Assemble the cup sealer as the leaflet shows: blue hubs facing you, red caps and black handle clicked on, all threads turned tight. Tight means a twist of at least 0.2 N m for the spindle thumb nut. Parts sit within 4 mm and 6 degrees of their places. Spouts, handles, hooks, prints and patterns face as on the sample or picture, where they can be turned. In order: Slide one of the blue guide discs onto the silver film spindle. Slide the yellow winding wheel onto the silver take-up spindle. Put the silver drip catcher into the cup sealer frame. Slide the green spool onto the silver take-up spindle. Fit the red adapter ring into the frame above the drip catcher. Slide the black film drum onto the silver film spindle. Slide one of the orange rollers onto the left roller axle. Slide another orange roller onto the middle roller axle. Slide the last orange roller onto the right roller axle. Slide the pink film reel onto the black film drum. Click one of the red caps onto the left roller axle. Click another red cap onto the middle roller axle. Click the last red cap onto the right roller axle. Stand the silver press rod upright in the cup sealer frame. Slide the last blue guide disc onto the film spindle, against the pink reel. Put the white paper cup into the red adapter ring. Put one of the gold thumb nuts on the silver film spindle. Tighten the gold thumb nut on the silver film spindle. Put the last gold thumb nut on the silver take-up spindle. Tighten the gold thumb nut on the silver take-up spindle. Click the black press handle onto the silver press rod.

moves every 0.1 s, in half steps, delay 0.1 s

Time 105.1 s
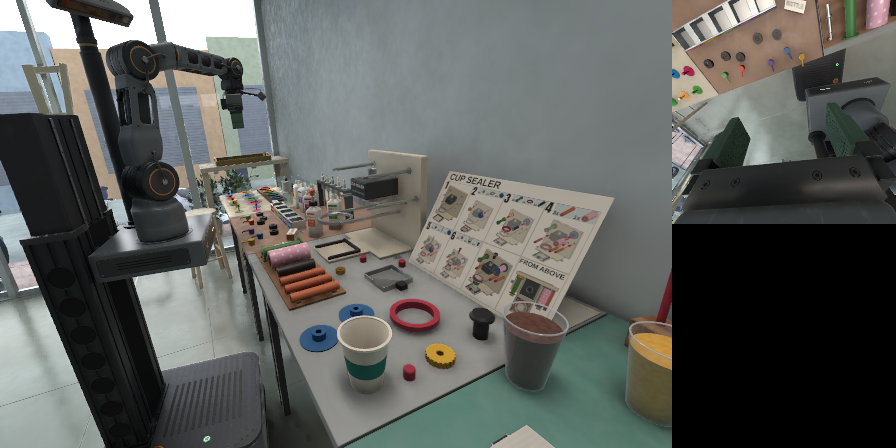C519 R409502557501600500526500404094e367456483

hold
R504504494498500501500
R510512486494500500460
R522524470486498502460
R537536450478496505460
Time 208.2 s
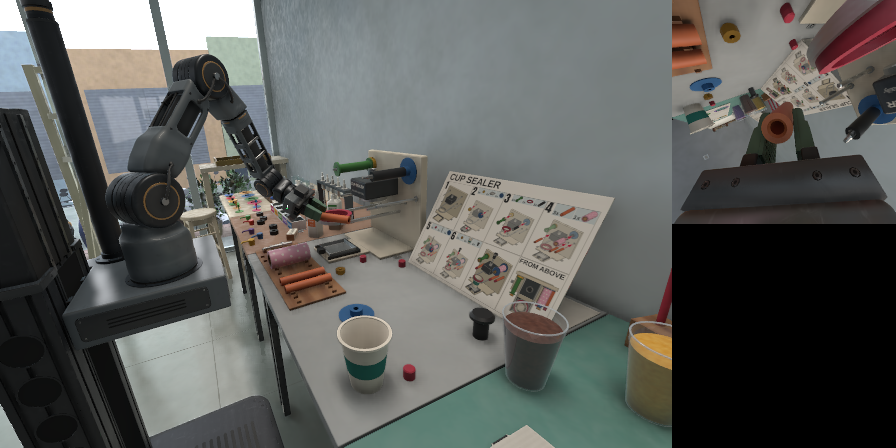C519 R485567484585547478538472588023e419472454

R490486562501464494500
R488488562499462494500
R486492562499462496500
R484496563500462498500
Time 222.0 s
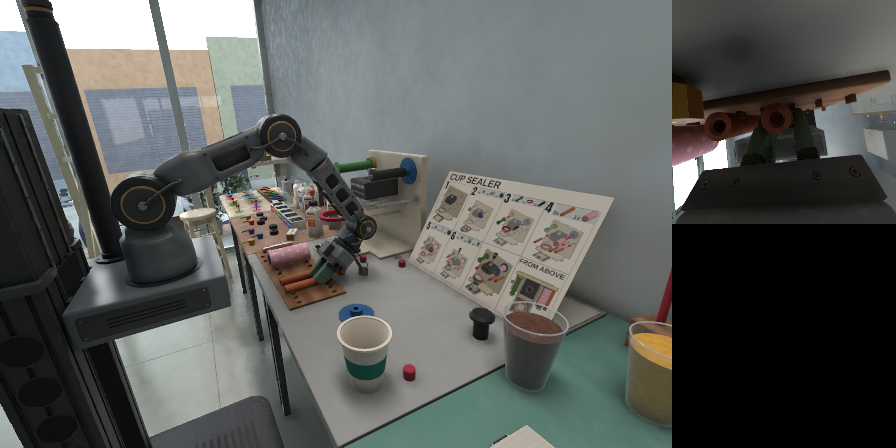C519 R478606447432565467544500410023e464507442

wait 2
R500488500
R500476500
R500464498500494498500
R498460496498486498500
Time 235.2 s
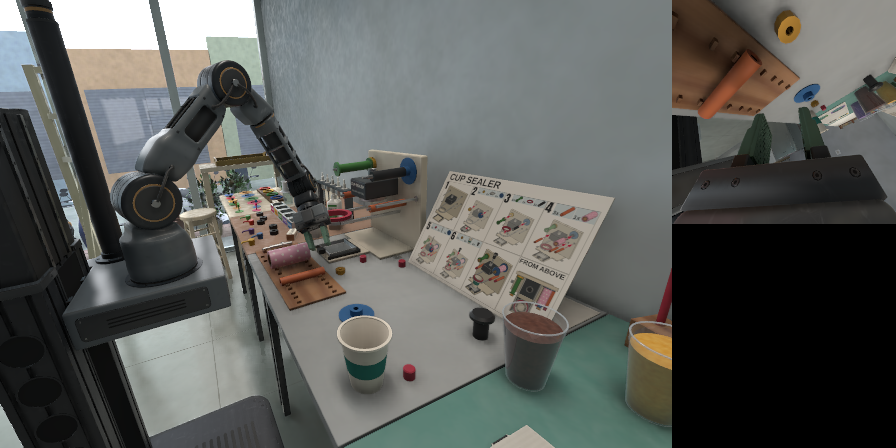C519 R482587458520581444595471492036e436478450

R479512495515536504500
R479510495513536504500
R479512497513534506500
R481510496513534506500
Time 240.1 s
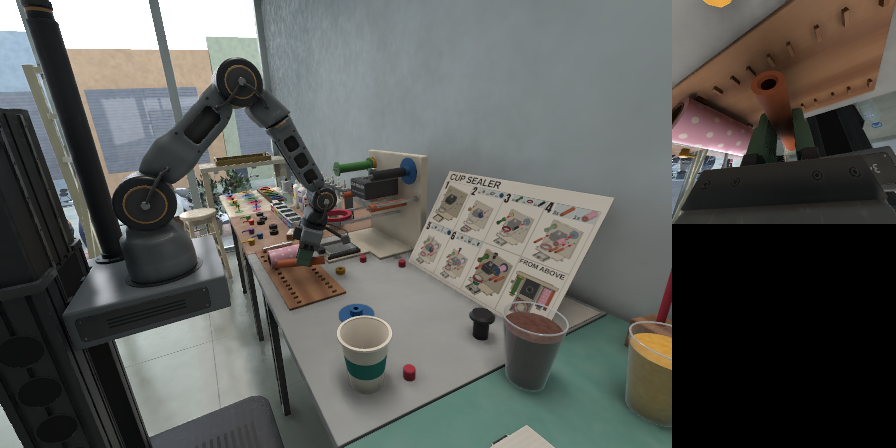C519 R469597457463593495506497400023e446479438

R504494503497536504500
R504492503497536504500
R507492505499538504500
R507492505499538504500
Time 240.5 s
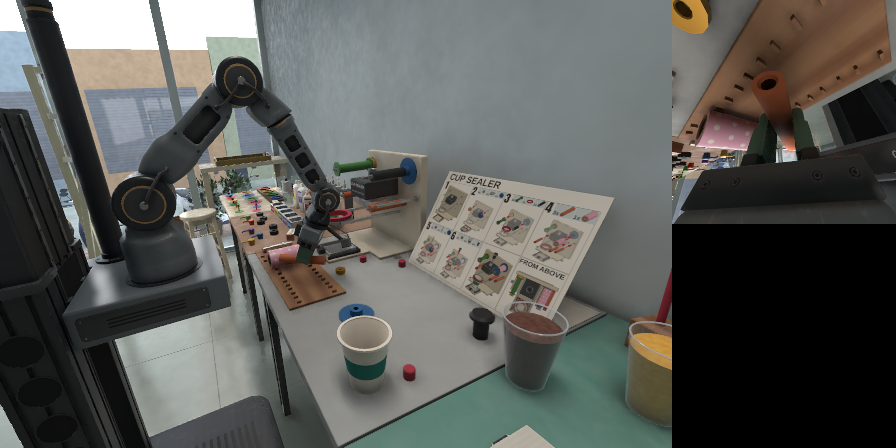C519 R470595458461592504478495403023e447478435

R507492505497536504500
R507492505497538504500
R509490505497538504500
R511488505497536506500
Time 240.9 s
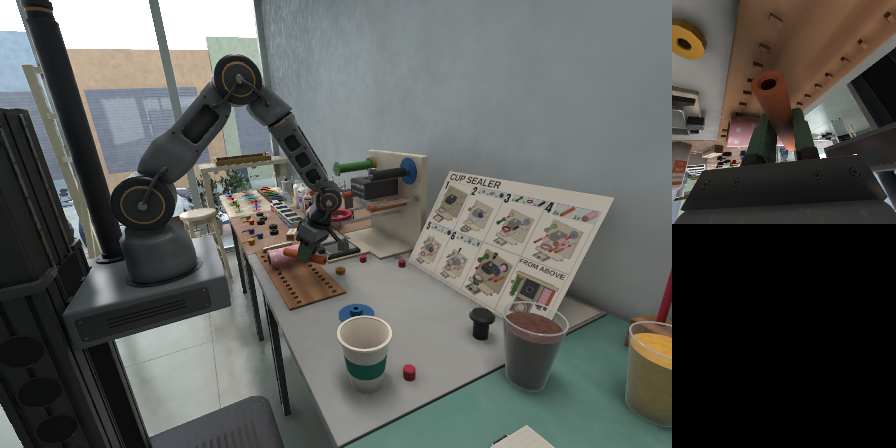C519 R472593459460591514451491413023e447478433

R511488507499536506500
R511488507499538506500
R511488507497538506500
R513486506497536506500
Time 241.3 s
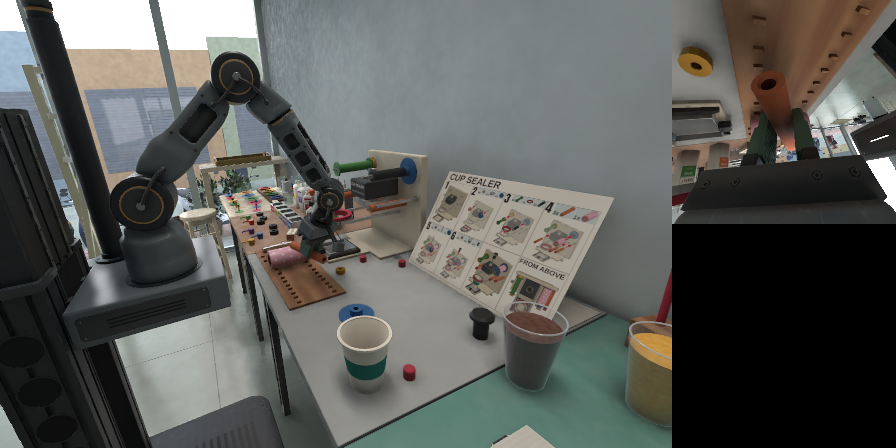C519 R474591461461589523429487431023e447477431

R515486506499536506500
R515484506499536506500
R515484506499536508500
R517484508499538508500
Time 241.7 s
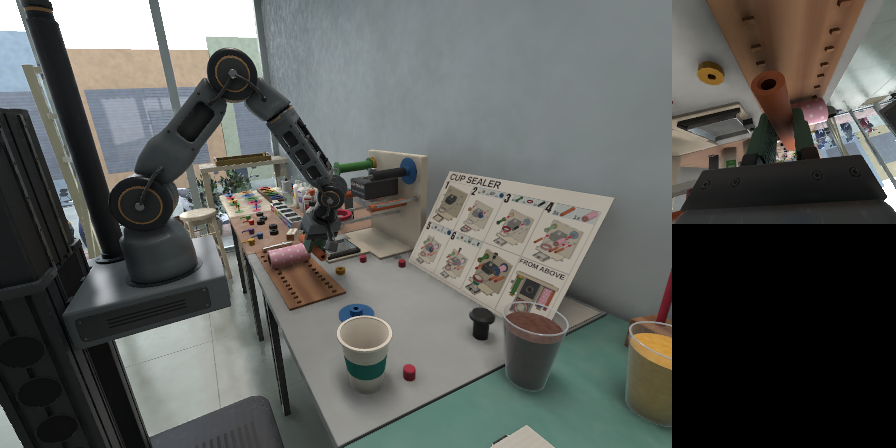C519 R477587462464587533414482453023e447476429

R517484508499538506500
R517482508499536506500
R519482506499536508500
R521482505499536508500
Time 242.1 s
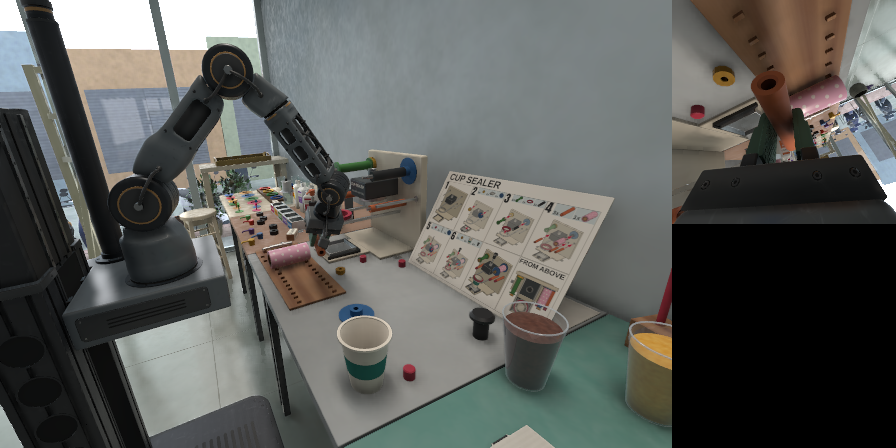C519 R481584464470586542405477480023e446474427

R521482507499536508500
R519482508499536508500
R521482507499536508500
R521482505499538508500
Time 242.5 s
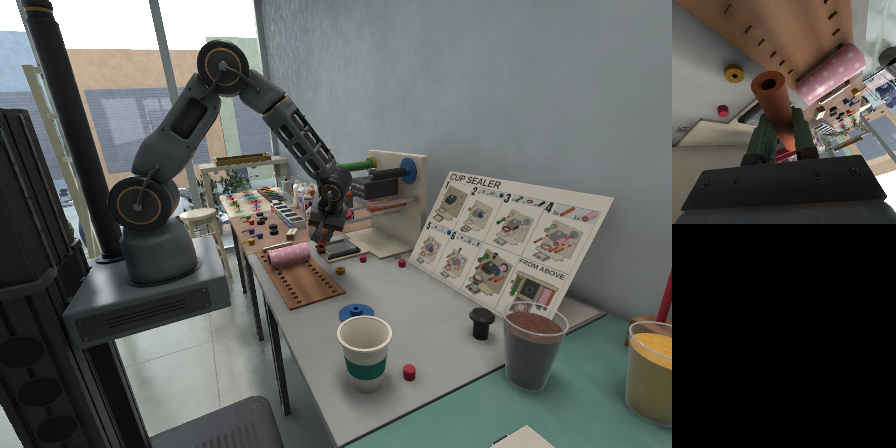C519 R486580466477585548405470507023e444473426

R521480505499538508500
R521480505499536508500
R521482505499536508500
R521482505501536508500
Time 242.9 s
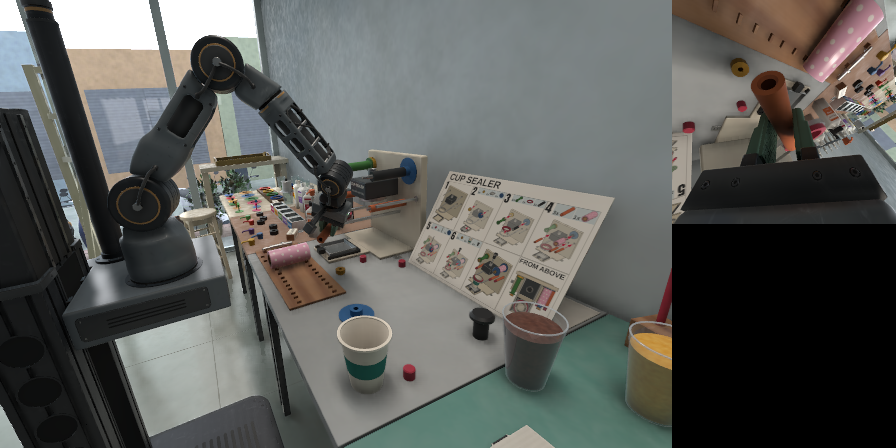C519 R491576467486584553413465533023e442471425

R519482506501536508500
R519482504501536508500
R521482503501536510500
R521482503501536510500
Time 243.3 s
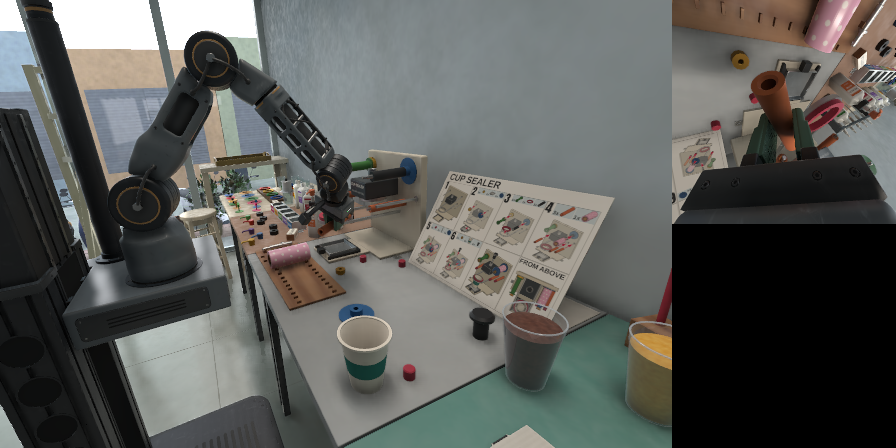C519 R495572468496583556428459556023e440469424

R523482503501536508500
R521482503501536508500
R523482505503534508500
R525484505503532508500
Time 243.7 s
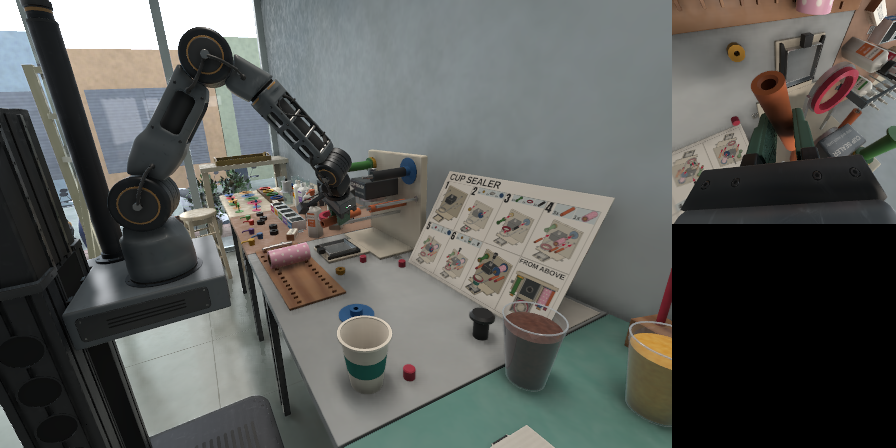C519 R500568469506582557448454572023e438468423

R527486507503526508500
R527490509503520506500
R523494507500512502500
R517496506500504500500
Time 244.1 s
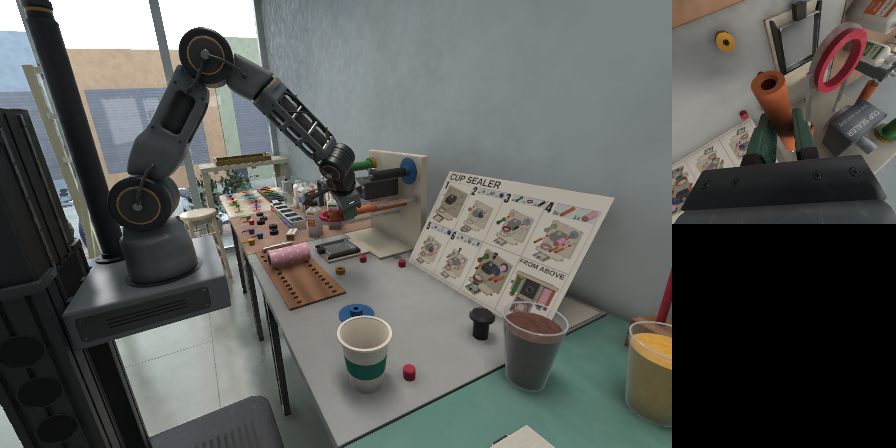C519 R505566470511582557462451578023e438468424

R509498505
R504500501
R500500500500502500500
hold
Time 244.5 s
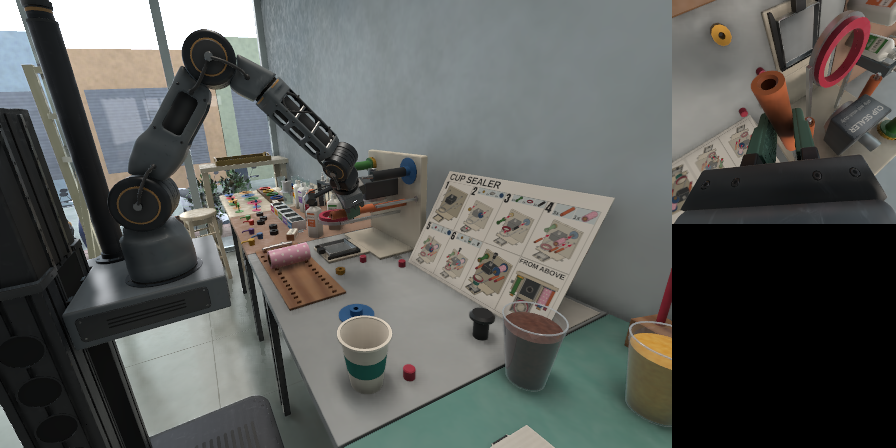C519 R507565471512582557463451579023e439469424

hold
hold
R508498503
R515498506
R517500508
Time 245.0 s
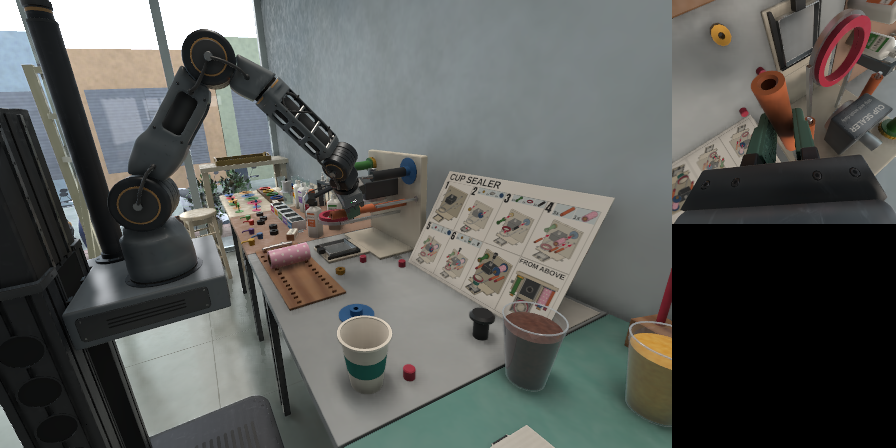C519 R508565471512582557463451579023e440469425

R519500508
R526500511
R532500516
R549498522
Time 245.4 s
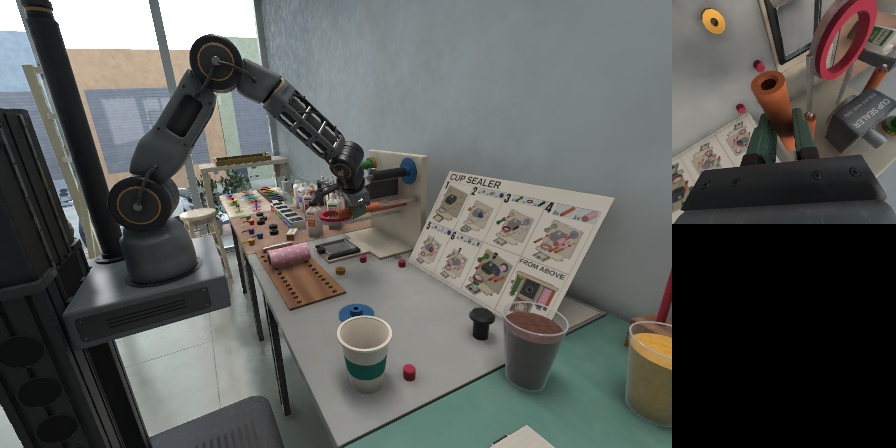C519 R513566474512582557463451579023e444472426

R562498528
R571500531
R571500531
R571500531502500500500
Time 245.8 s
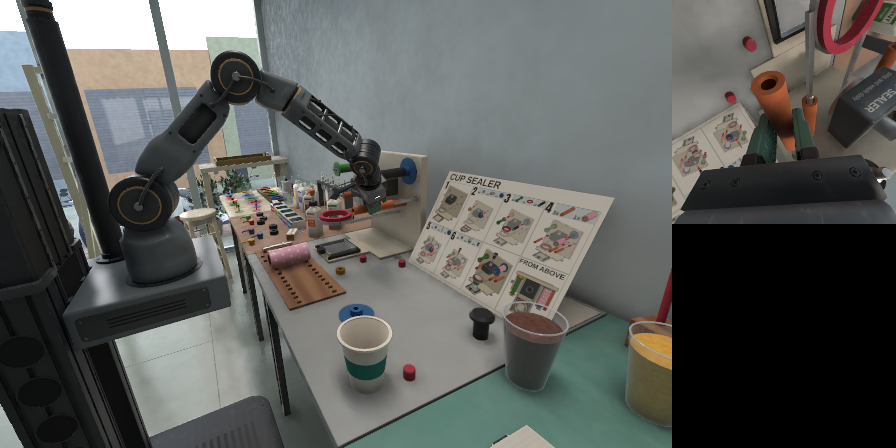C519 R526566480512582556463451579023e453482430

R566500530
R556498525
R543498521
R528500513
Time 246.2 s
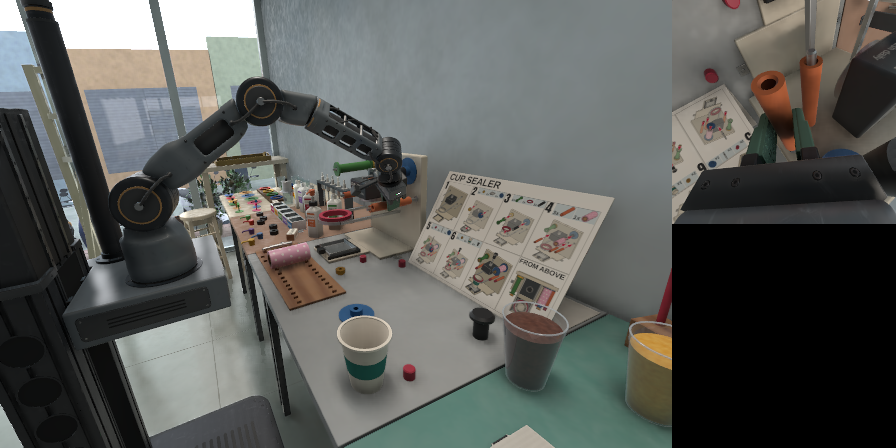C519 R540566486511582557463451579023e460493433

R517500508
hold
hold
R502500502500500500510
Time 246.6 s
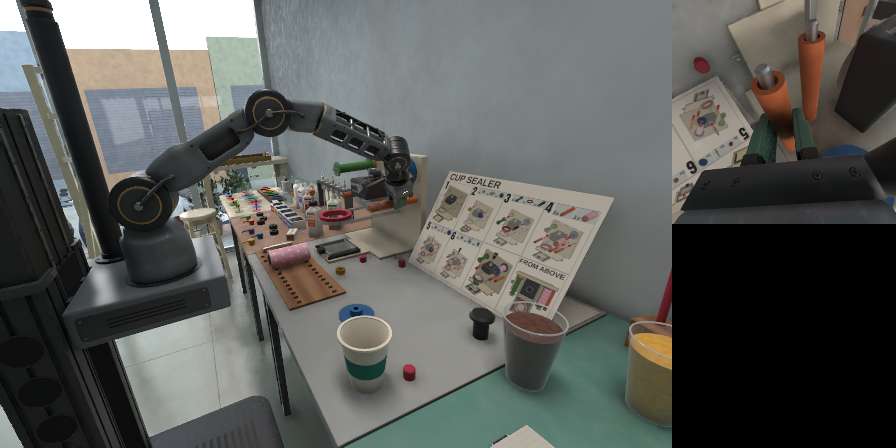C519 R543566487511582556463450579023e461495433

hold
hold
hold
hold
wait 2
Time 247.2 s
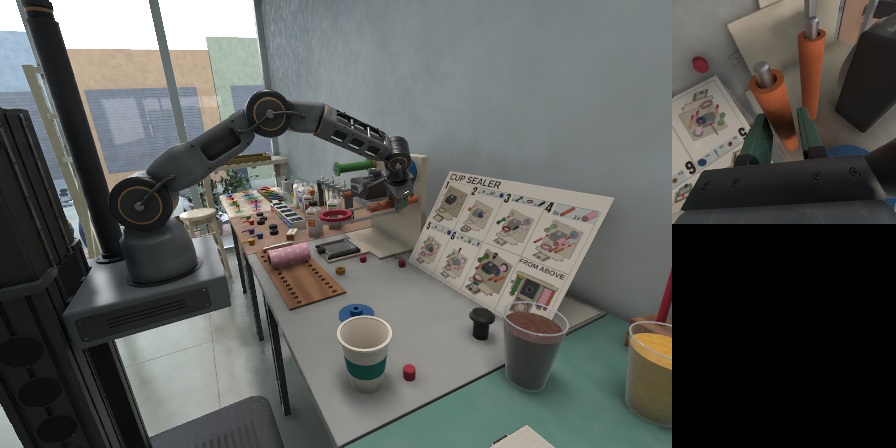C519 R543566488511582557463450579033e462495433

hold
R499490492
R498478484
R493470475500498498500
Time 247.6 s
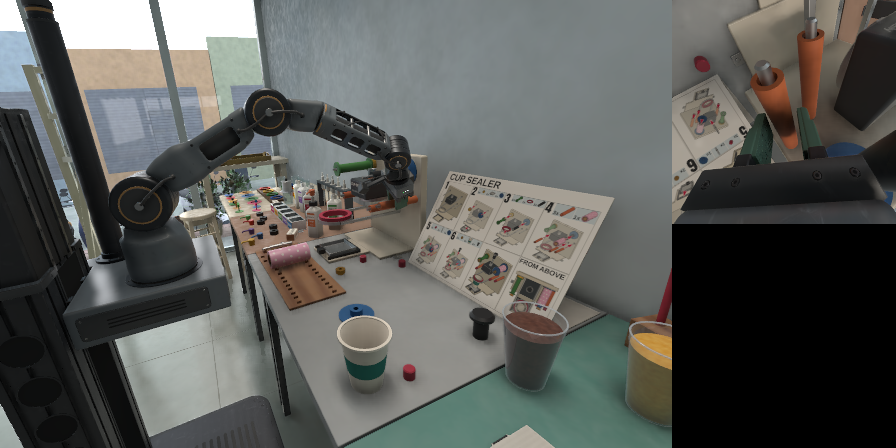C519 R543564486511582557463450579033e461495433

R487468465498494498537
R479474450495484495500
R468488438493474491500
R460500437493468491500
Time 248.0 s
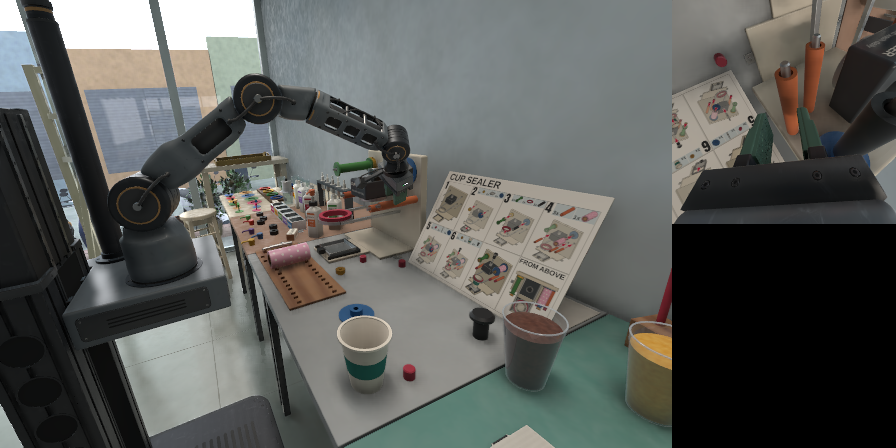C519 R538558475509583555452455575040e457486427

R454506443493466491500
R452510454493464491500
R448512460493462491500
R449514466493464491500
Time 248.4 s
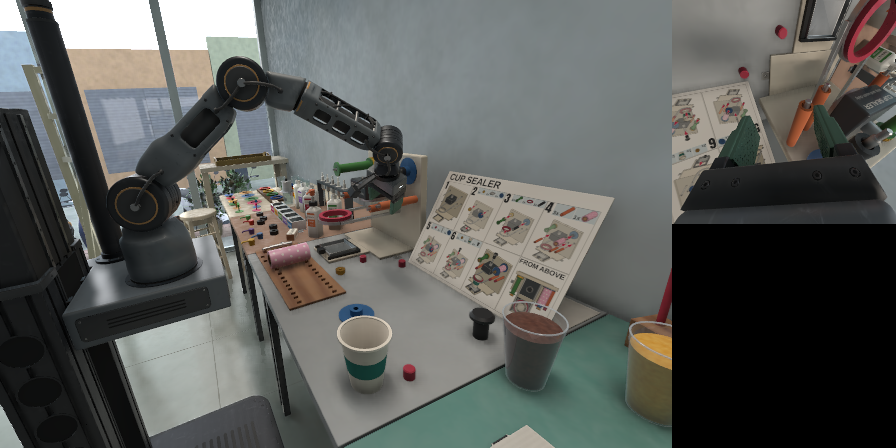C519 R528560464500585552430463561070e453480423

R448514474493464491500
R445516483495464493500
R444516489495464493500
R445516493495464493500
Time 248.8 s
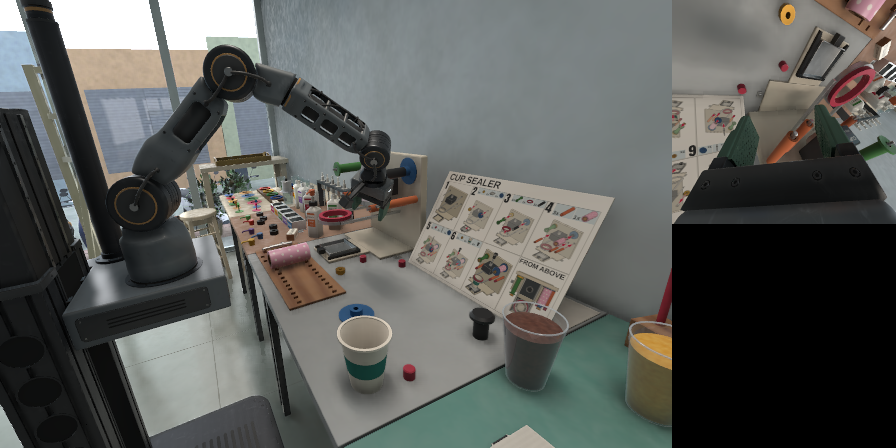C519 R516564460492588547414470541070e448475422

R443516499495462493500
R444516501495462493500
R446516503495464493500
R446514503495464493500
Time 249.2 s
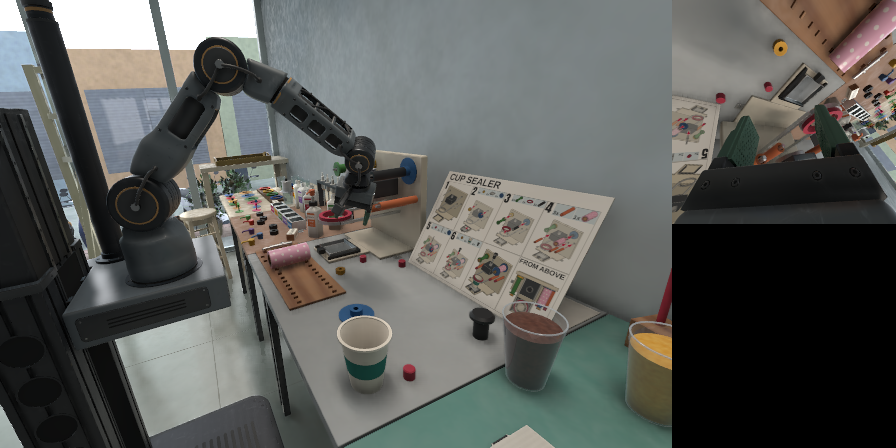C519 R503567460485590541404477516070e444472423

R446514503495464493500
R450514500495464493500
R452512500495464493500
R455510496495464493500
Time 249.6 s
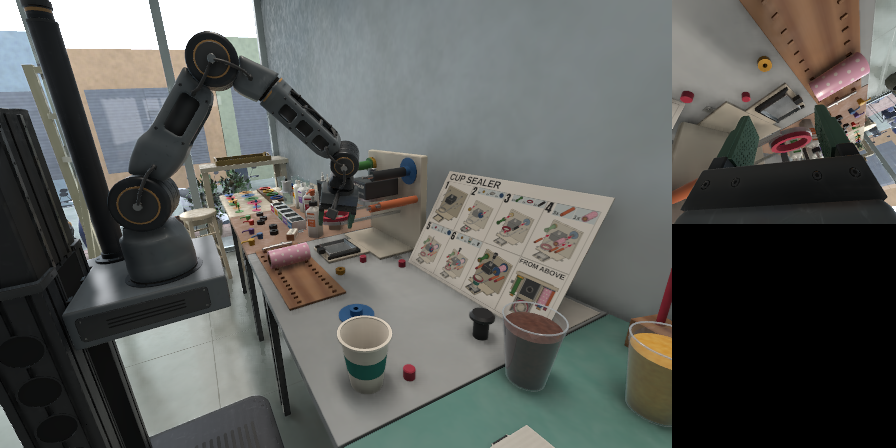C519 R492570460481593532402483489070e439469425

R457510493495464491500
R461508493497464490500
R463508495497464490500
R465510496497464490500
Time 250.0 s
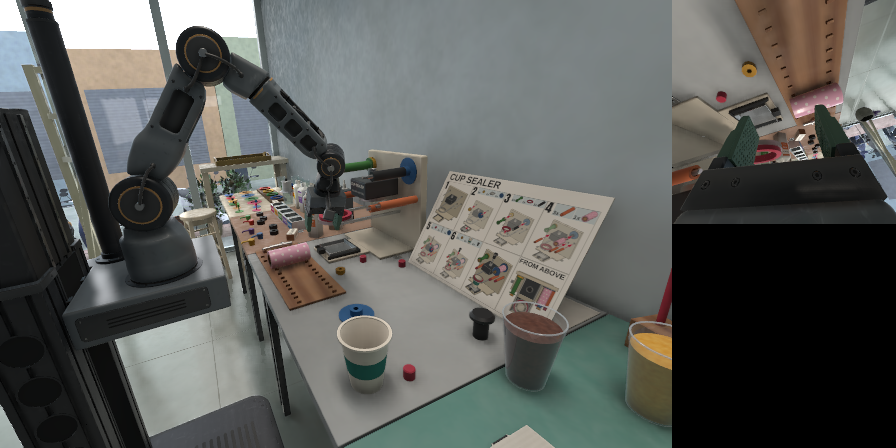C519 R483572459480595524408490463070e435466426

R468510502497464490500
R471510506497464490500
R473510508499466490500
R473510510499464490500
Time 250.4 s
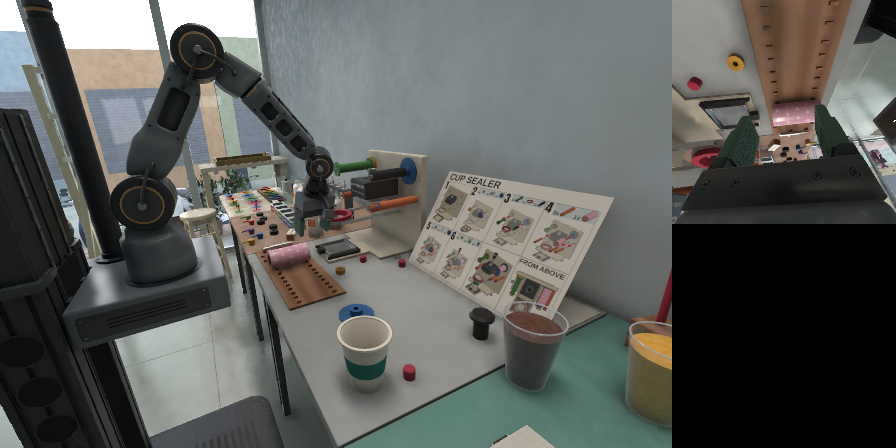C519 R477575460482597517421496439070e431465427

R474510514497464492500
R474510515497464492500
R476510517499464492500
R474510517499464492500
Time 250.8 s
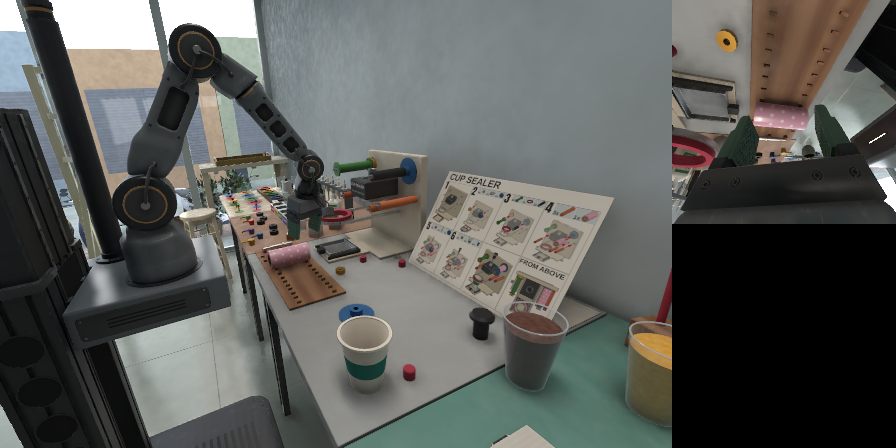C519 R471577463484598510441499419070e429464430

R474512519497464492500
R475512521499464492500
R472512520499464492500
R472510520499464492500
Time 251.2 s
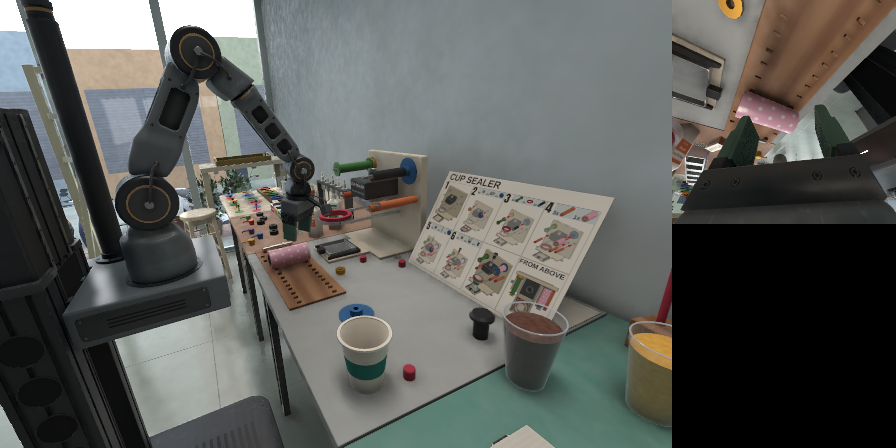C519 R465580468488599505466501406070e427464433

R475510521499464494500
R475512521499462494500
R473514522499462494500
R471512522501464492500
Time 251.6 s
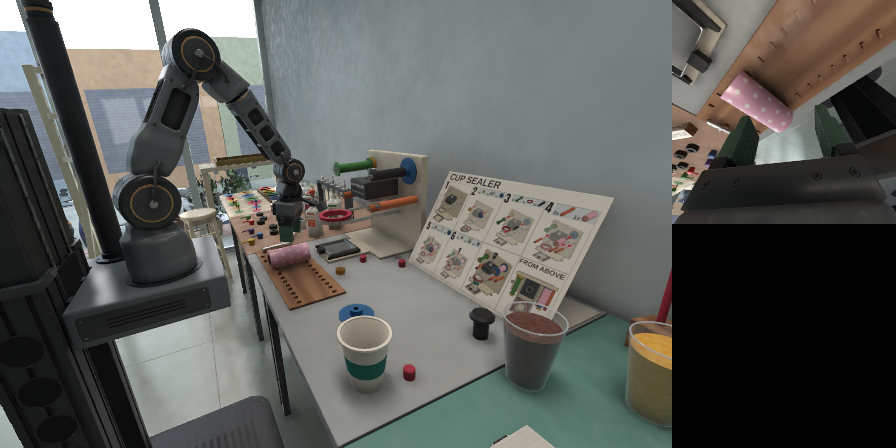C519 R459582473493600501494501400070e424465437

R471512522501464494500
R471514522499464494500
R471518522499464494500
R472518520501466496500
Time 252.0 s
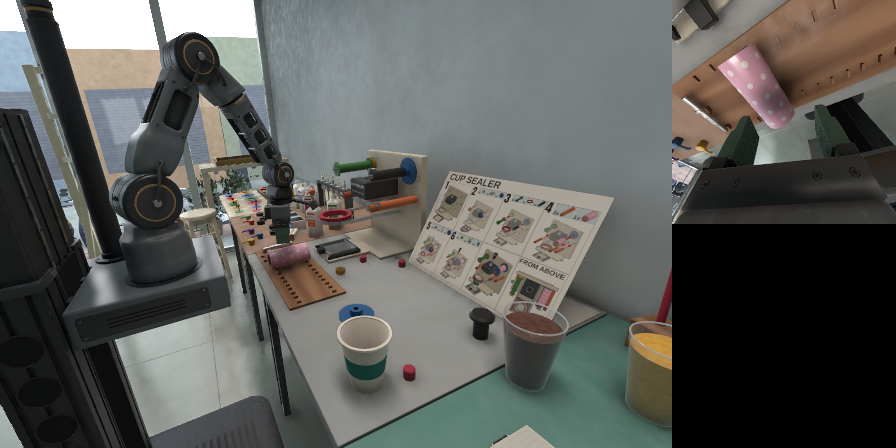C519 R452586478497600500522500402070e422465441

R474518517501468496500
R478518515499474496500
R481518512500480498500
R489516507502486498500
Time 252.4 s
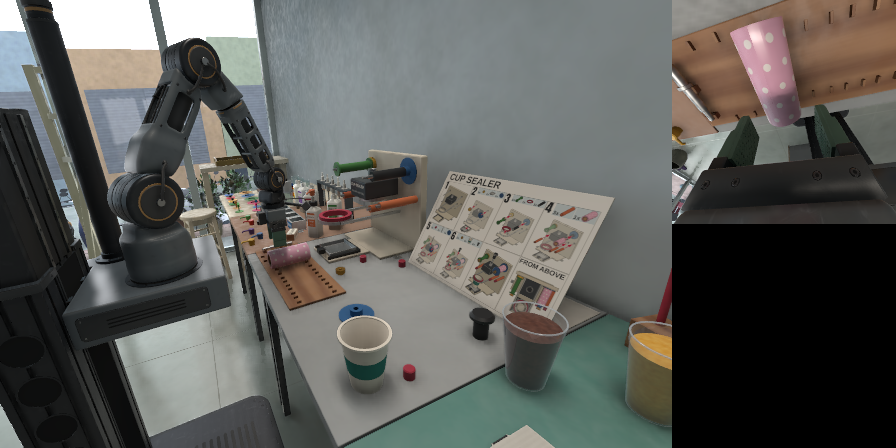C519 R447590481500600500541500409070e421467445

R494514503
R498508500500498500500
R500504500
hold
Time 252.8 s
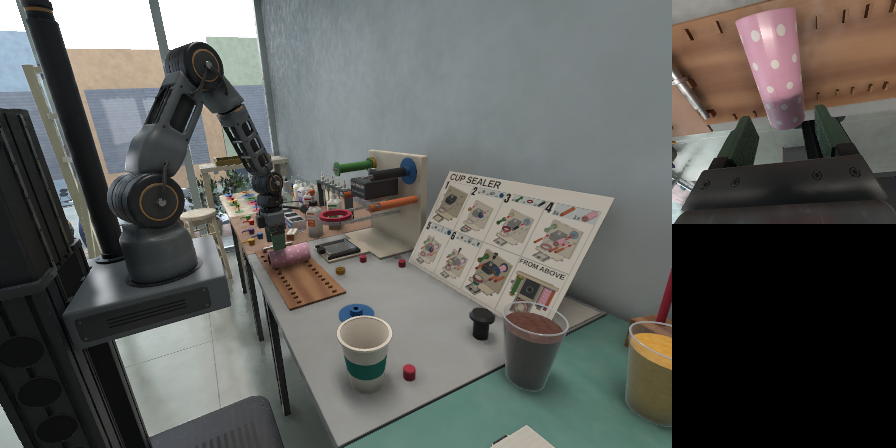C519 R446592482501600500544500410070e421468447

hold
hold
R500510500
R500524500
R500538502
